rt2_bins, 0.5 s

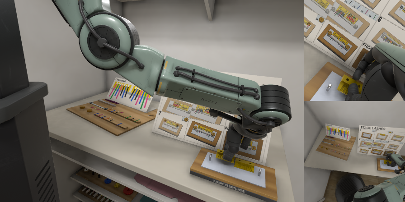R 138 -544 43, 14 13 -98, 86 -50 5, 3, tips 23 39 129, 24 69 131, 8 54 76, -14 52 67. Base. Camera -353 -259 384, 94 -8 -32, -8 -100 3

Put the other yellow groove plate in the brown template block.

0 129 128 125 129 134 122 255 128 128 128 128 128 128 128 128 128 128 128 128 128 128 128
